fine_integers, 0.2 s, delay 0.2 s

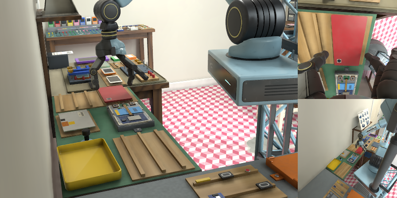R 516 -264 67, -2 -1 -100, -97 -24 2, 112, tips 0 -70 176, 30 125 157, 0 65 179, -30 125 157. Base. Camera 428 1025 442, -4 -94 -33, -100 5 -4
51606,-26442,6730,24640,-19215,-99,11199,0,-6995,17599,3034,12464,15695,0,6534,17856,-3034,12469,15691,0,0,0

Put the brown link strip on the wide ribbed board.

50856,-23525,8403,24640,-19217,-104,9554,0,-5900,17604,3034,12418,15714,0,5664,17855,-3034,12422,15711,-23,0,0
